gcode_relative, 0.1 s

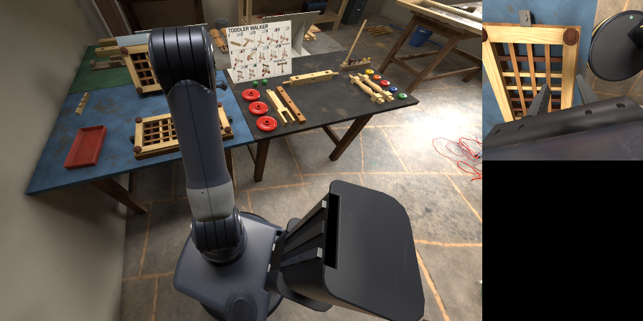R 301 -426 133, -1 1 -100, -82 57 1, 50. Base. Head -70 56. Camera -36 85 664, 19 -53 -83, -94 -34 0

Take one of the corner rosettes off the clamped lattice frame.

G91 G1 X4.2 Y-4.8 Z-2.8 A-0.4 B-0.1 C6.6 S49.6
